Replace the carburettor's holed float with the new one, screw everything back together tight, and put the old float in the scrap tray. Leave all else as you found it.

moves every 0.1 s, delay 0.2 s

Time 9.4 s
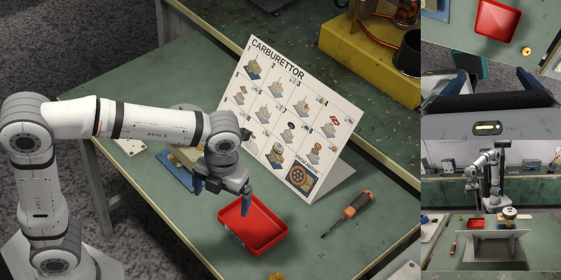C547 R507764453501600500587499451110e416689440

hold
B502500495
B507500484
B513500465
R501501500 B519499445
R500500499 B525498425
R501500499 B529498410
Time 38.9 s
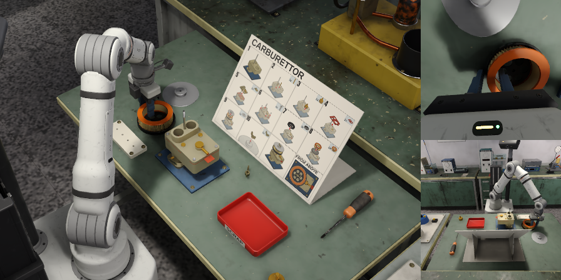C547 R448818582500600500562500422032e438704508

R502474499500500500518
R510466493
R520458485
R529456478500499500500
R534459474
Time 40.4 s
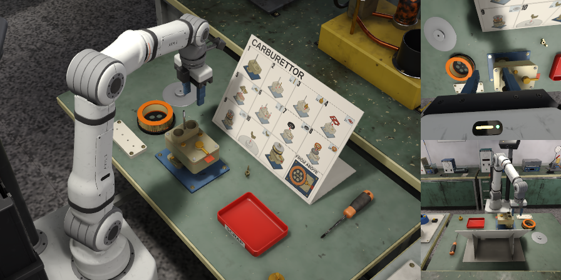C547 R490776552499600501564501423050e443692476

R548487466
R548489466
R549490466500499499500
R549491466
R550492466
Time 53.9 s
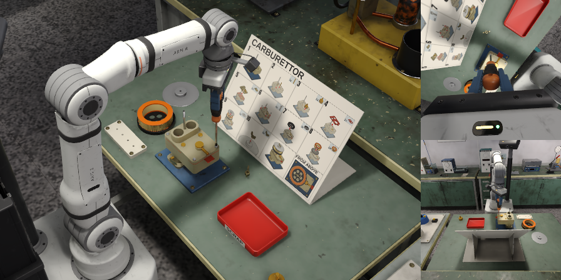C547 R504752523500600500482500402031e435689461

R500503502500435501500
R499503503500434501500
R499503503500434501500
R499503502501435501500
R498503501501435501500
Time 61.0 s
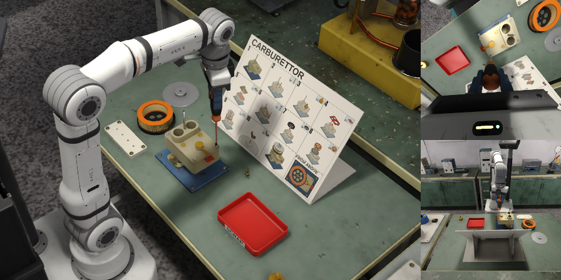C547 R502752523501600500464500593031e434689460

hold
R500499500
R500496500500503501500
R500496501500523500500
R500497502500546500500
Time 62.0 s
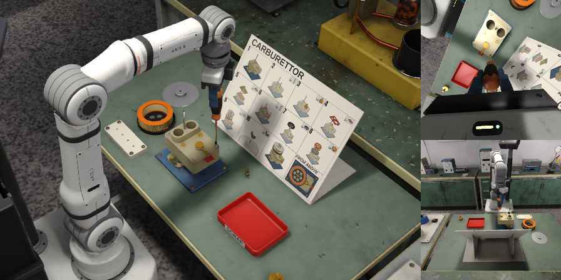C547 R503751524500600500532500595031e435689460

R501500501499562499500
R501499500500562500500
R502499499500562500500
R502500499500562500500
R502500499499562500500
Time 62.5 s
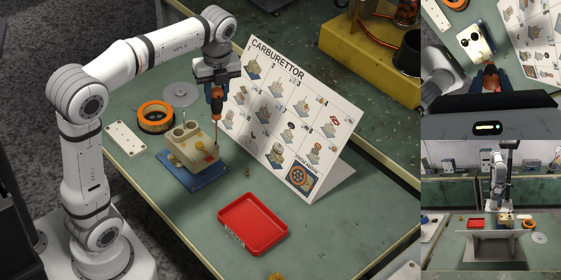C547 R503751524500600500599500517031e436689461

R501500499499563500500
R502499498500563499500
R501499498500562499500
R500499497500562499500
R500500498500563500500
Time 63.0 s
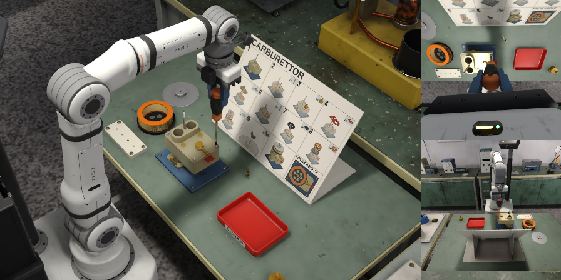C547 R504751524500600500561500421031e436689461

R499500498500563500500
R499500498500562500500
R498500499499562500500
R498499499500562500500
R498500499500558499500
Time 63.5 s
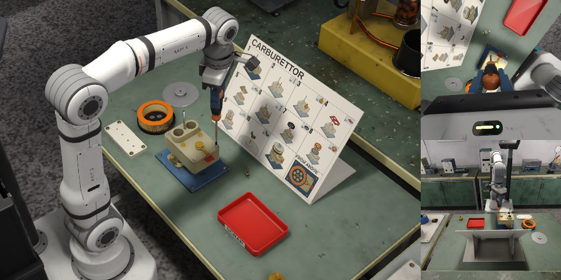C547 R504751523500600500459500409031e435689461

R499503499500539499500
R499506500500513500500
R501505501500479500500
R501503501500454501500
R502503501500440501500
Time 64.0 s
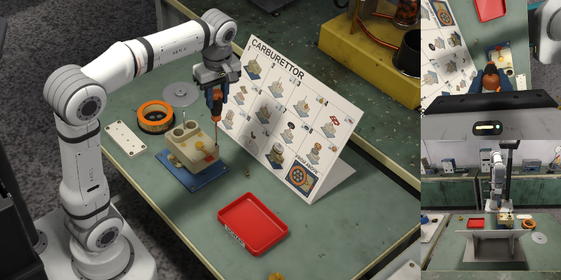C547 R504752522500600500413500450031e435689460

R502503501500437501500
R501503502500436501500
R501503502500436501500
R501503502500436501500
R500503502501437501500
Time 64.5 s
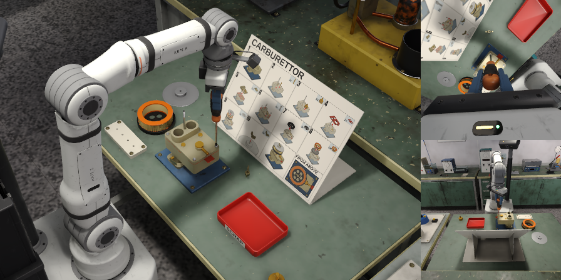C547 R504752523500600500496500400031e435689461

R500503502500437501500
R499503503500437500500
R499503502500436500500
R498503502501436501500
R498503501501436501500
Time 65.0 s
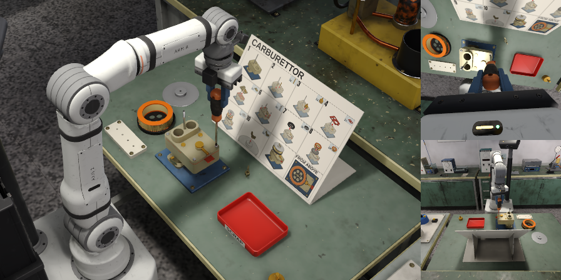C547 R504752524500600500586500449031e436689461

R498503501501437501500
R498503500501437501500
R498503500500437501500
R498503500500436501500
R498503499500436501500
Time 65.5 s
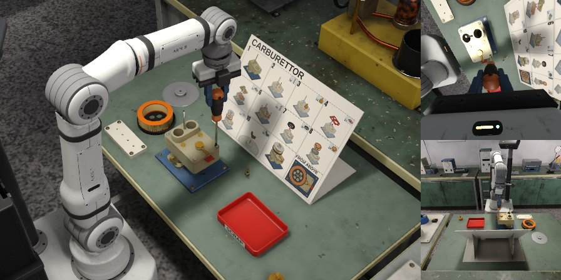C547 R503752524500600500585500552031e436689461

R498503499501436501500
R499503498501437501500
R499503498500437501500
R500503499500440501500
R500503499500460501500
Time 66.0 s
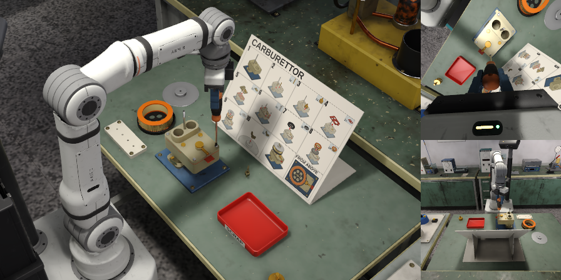C547 R502752523500600500494500600031e435689460

hold
R500503500500496500500
hold
hold
R500499500
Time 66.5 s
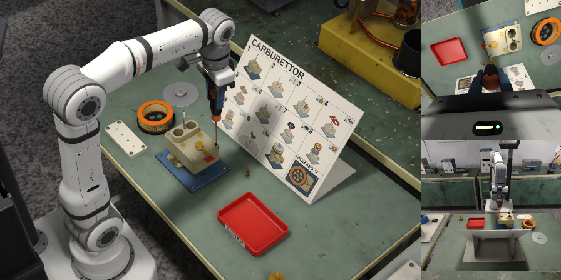C547 R502752523501600500451500587031e434689460

R500496500500504501500
R500496501500524500500
R500497502500546500500
R500499502500559500500
R501500502500562500500
R501500501499562499500
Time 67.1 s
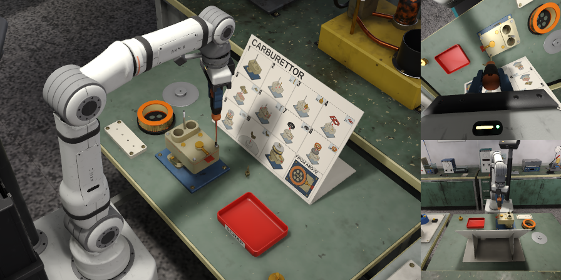C547 R502751523500600500479500598031e435689460

R502500502499562499500
R502500501500562500500
R502500500500562500500
R502499500500562500500
R502499500499562500500
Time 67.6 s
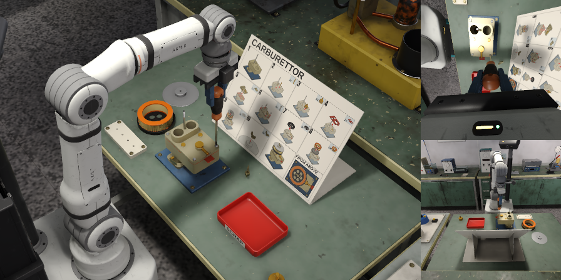C547 R503751524500600500576500565031e435689461

R502500499499563500500
R502500499499563499500
R501499499500562499500
R501499498500562499500
R500500497500563500500
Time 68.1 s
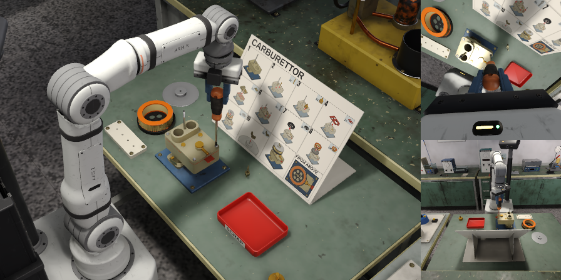C547 R504751524500600500593500463031e436689461

R500500498500563500500
R500499498500562500500
R500499498500562500500
R499500498500562500500
R498500499499562499500
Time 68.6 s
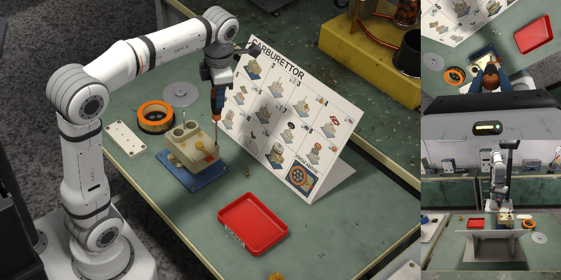C547 R504751523500600500512500401031e436689461

R498500499499562499500
R498500499500559500500
R499503499500539500500
R499505499500512500500
R500505501500479500500
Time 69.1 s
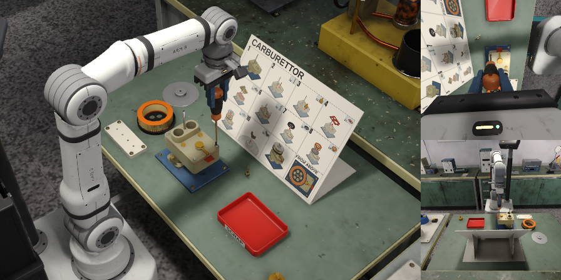C547 R504751522500600500419500441031e435689460

R501502501500454501500
R502502501500440501500
R502502502500437501500
R501502501501437501500
R501502502500437501500
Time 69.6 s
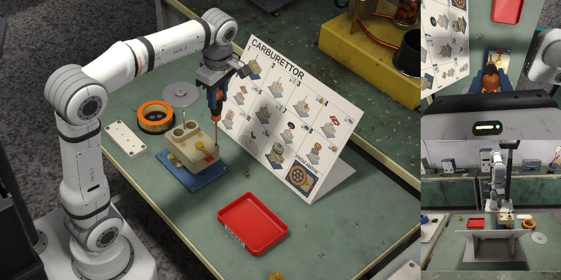C547 R504752523500600500446500416031e435689460

R500502502500436501500
R500502503500436501500
R500502502500437501500
R499502502500437501500
R499502502501436501500
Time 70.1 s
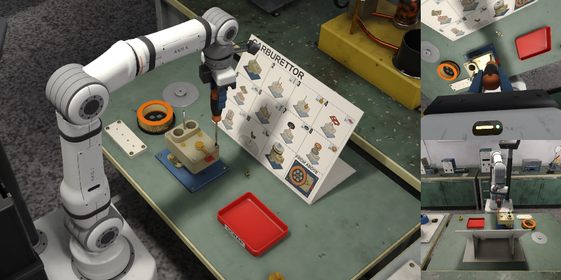C547 R504752523500600500548500413031e436689461

R498502502501436501500
R498502501501437501500
R498502501501437500500
R498502500501436500500
R498502500500436501500
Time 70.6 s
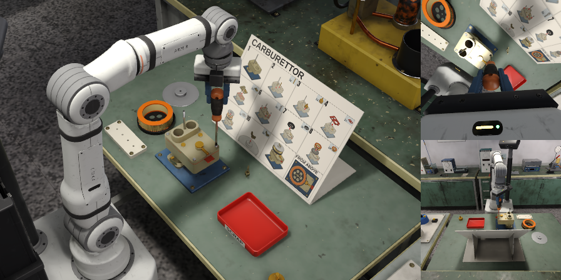C547 R504752524500600500600500501031e436689461

R498502500500437501500
R498502499500437501500
R498502499501436501500
R499502498501436501500
R499502498500437501500
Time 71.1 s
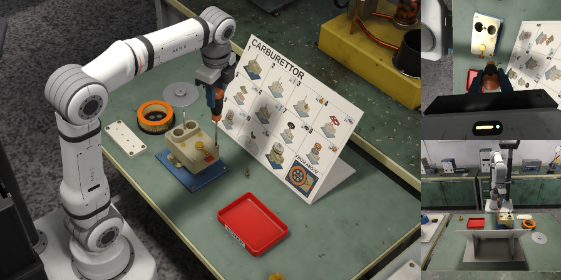C547 R503752524500600500546500589031e435689461

R499502499500441501500
R500502499500460501500
hold
hold
R500503500500499500500
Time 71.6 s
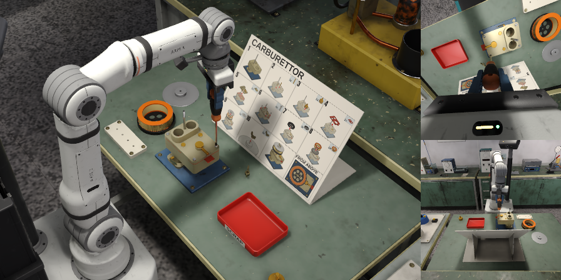C547 R502752523500600500453500588031e434689460

hold
hold
R500499501
R500496501500504500500
R500496501500524500500
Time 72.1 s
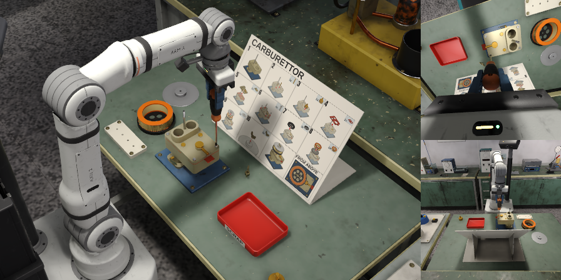C547 R502752523500600500451500587031e434689460

R500497501500546500500
R500499502500559500500
R501499502500562500500
R501500502500562500500
R502500501499562500500
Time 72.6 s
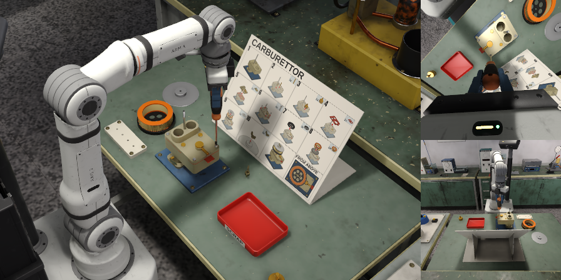C547 R502751524500600500500500600031e435689460

R502500501499562500500
R502500500499562499500
R502499500500562499500
R501499500500563500500
R502499499500563500500
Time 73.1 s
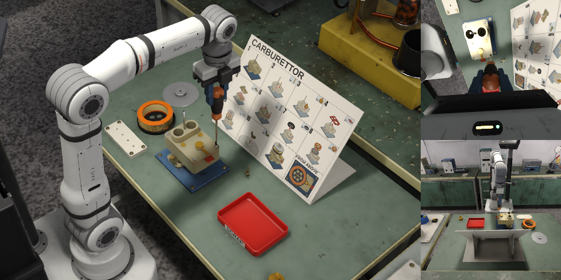C547 R503751524500600500588500547031e436689461

R502500499499562500500
R502500499499562500500
R501500498500562500500
R500499498500563499500
R500499497500563499500
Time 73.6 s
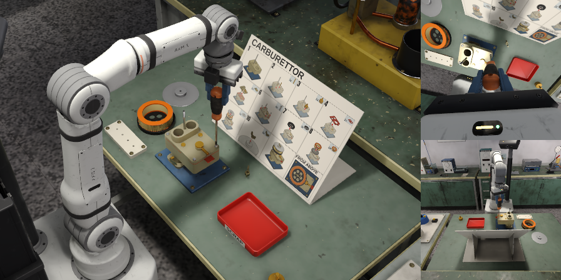C547 R504751524500600500583500445031e436689461

R500500498499562500500
R500500498500562500500
R499500498500562500500
R498499498500563499500
R498500499499562500500
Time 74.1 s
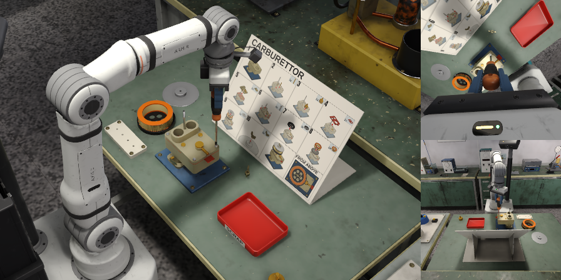C547 R504751523500600500491500400031e436689461

R498500500499558500500
R499503500500538500500
R499506499500513499500
R500505500500479500500
R501502501500454501500
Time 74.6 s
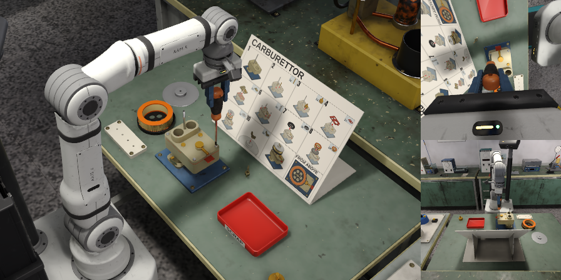C547 R504751522500600500413500451031e435689460

R502502501500440501500
R502502501500437501500
R501502502500437501500
R501502502500437501500
R501502502500437501500
